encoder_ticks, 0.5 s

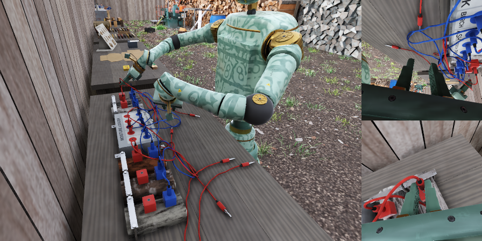R joints 69 54 -78 101 49 -75 94, 608 -325 148, 72 -17 -67, -23 -97 0, 12. L joints 66 39 -65 94 131 -89 134, 451 82 168, -20 -65 -73, 90 -42 13, 28. Torso joints 383. Base. Camera 671 848 578, -29 -81 -51, -94 33 0
2832,2660,1160,3196,2601,1195,3122,12,2796,2488,1310,3118,3538,1039,3571,28,383,0,0,2048

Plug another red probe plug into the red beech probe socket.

2807,2647,1155,3173,2564,1222,3128,0,2796,2488,1310,3118,3538,1039,3571,28,383,0,0,2048
